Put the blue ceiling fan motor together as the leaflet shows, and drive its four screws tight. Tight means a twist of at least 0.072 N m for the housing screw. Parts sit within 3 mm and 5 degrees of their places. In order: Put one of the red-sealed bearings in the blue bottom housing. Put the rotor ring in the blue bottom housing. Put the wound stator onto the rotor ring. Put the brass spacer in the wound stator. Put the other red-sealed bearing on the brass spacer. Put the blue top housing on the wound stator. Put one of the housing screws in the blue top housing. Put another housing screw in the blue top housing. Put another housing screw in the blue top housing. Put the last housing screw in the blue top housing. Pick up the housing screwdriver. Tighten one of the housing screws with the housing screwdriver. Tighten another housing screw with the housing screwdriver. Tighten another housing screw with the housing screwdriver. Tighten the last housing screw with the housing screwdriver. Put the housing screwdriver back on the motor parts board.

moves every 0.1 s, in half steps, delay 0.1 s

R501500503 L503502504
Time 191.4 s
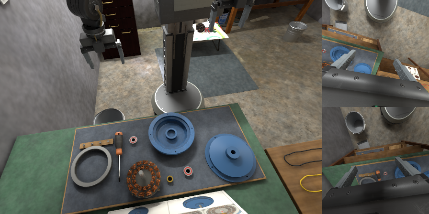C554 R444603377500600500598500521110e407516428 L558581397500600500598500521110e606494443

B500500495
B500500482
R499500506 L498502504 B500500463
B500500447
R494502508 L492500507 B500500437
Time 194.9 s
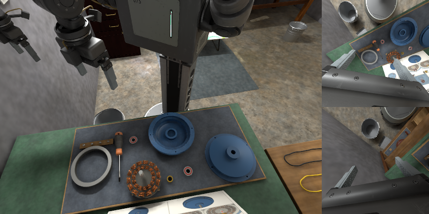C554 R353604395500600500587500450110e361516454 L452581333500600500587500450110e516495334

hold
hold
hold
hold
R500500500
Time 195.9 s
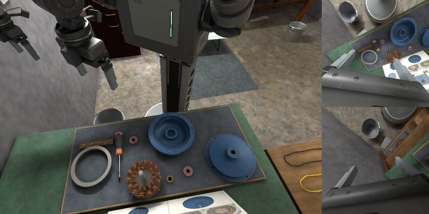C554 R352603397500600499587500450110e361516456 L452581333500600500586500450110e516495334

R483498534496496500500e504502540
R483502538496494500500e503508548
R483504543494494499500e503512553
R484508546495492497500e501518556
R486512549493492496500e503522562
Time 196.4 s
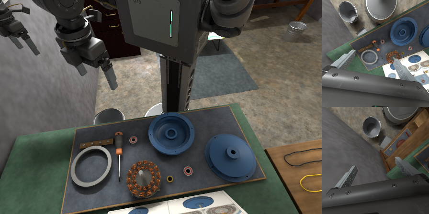C554 R348604406501600495589497454110e361518467 L452581333500600500587500450110e516495334

R488518550493490496500e503528562
R494522548491488496500e503536566
R501528543489484495500e502544564
R505536538487480494500e501550561
R513542531486478493500e501556556
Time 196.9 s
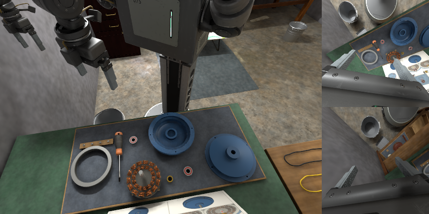C554 R346609417506599487593490465110e362526482 L452581333500600500586500450110e516495334

R520548523486476493500
R528552512484472492500
R536554500482466491500e493576532
R544556488480462490500e490584524
R550556476479460492500e487586512
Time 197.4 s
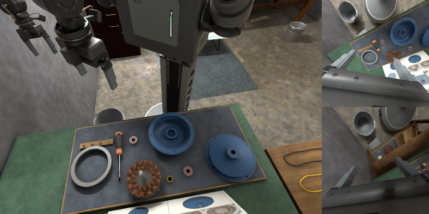C554 R352621421517596476597480490110e361541494 L452581333500600500586500450110e516495334

R555554463479456494500e484586501
R562550453478450495500e481582484
R567544442475446496500e481578470
R573538436474444498500e480574461 Le501500498
R574530432474442503500e477566453
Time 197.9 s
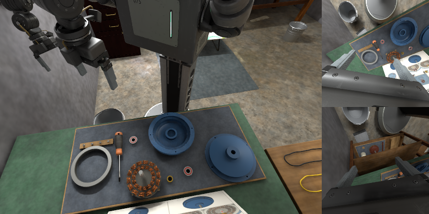C554 R366633410533589468592478533110e357561493 L452581333500600500587500450110e516495334

R576522429473438504500e475552438
R575516430474436507500e474542427
R574508432475436510500e474532418
R572504438476434512500e478522415
R566500444477434515500e480508411
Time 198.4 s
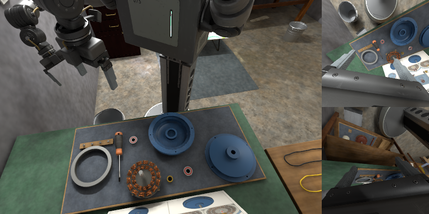C554 R384638394545585471563494578110e352574478 L452581333500600500587500450110e516495334

R558498451478434516500e482494411
R551494456481436520500e485480410
R543492463482436522500e487464411
R535492471486438524500e495458417
R524490479487442525500e495452421
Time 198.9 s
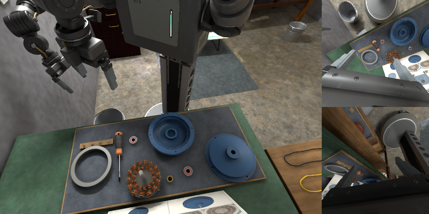C554 R397637383544588481512515598110e348572456 L452581333500600500586500450110e516495334

R515488483489444526500e498446428
R506488487491448527500e504440435
R497488492494450526500e507438441
R491484496495454527500e511434447
R484484496498458526500e516430450
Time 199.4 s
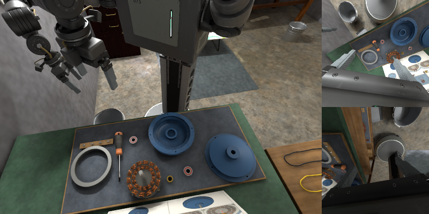C554 R399634380531595492464520591110e348559439 L452581333500600500587500450110e516495334

R480482499498462526500e515436461
R477482502499466524500e520438465
R476482504500468522500e518444473
R476484504502472519500e519448476
R477482502503478517500e517454479
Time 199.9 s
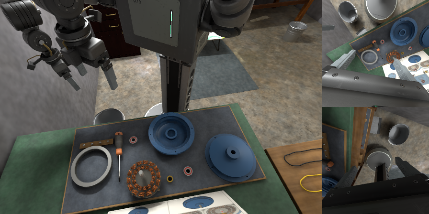C554 R394630380513599497435510576110e352544430 L452581333500600500586500450110e516495334

R479484503501482516500e517458484
R480486504502484514500e516464486
R483490503501488512500e511472492
R487490503501492507500e510482494
R493494501500496504500
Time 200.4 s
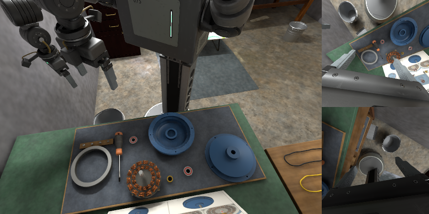C554 R389627380501600499425501566110e355534427 L452581333500600500587500450110e516495334

R497498501501498503500
hold
hold
L504520496500484500460
L508546493500466500460
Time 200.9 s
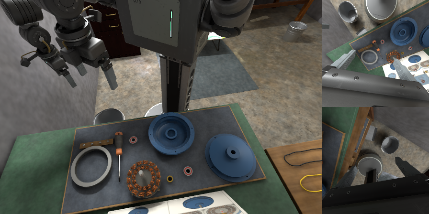C554 R388627381500600500424500565110e356533426 L452581333500600500587500450110e516495334

L515580488500442500460
L520602483500426500460
L522618479500414500460
L522620479500412500472
L523620480499410502500
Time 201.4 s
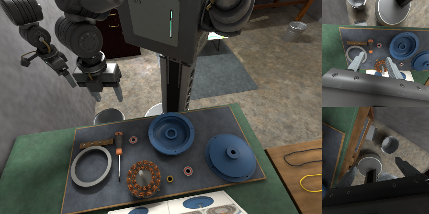C554 R388627381500600500424500565110e356533426 L456603329500600500600500503054e514507322

L525618481499412502500e493584447
L523620480500410500500e490586453
L522620482500410500500
L521620481500410500500
L521616481499416502500
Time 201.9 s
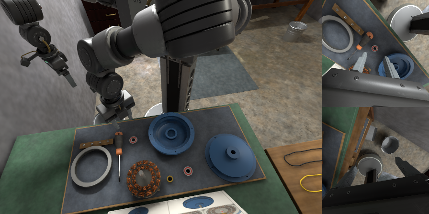C554 R388626381500600500424500565110e356533426 L461632325500600500571500570048e512528309

L519596485499432502500
L514568489500452500500
L507536495500474500500
hold
hold
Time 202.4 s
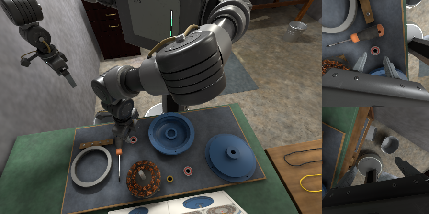C554 R388627380500600500424500565110e356533426 L464650322500600501534499594048e512546303

hold
hold
L500514500
L500532500
L500548500
L500552500
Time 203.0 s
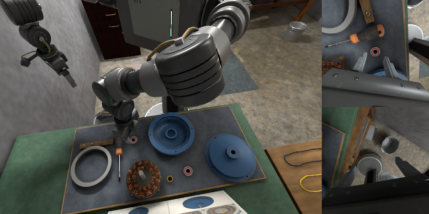C554 R388626381500600500424500565110e356533426 L464653322500600500535500594048e511548302

L500546500
L502534501
L500518500
hold
hold
